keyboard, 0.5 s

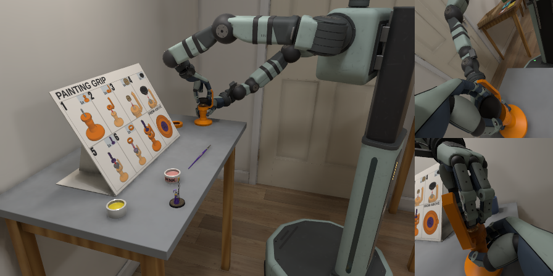R -14 416 1221, -34 42 -84, -93 -3 36, 24, tips 14 22 104, 18 58 105, 4 57 105, -9 57 101. L -17 353 1219, 11 99 -11, -75 1 -66, 41, tips 13 -12 105, 21 -66 106, 5 -66 106, -8 -36 47. Base. Camera 1258, 0 40 92, 100 0 0

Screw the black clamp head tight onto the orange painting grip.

R> x15 L> d2 r1 w2 q27 z10 thumb 0 7 0 index 0 -6 0 middle 0 -6 0 ring 0 1 2
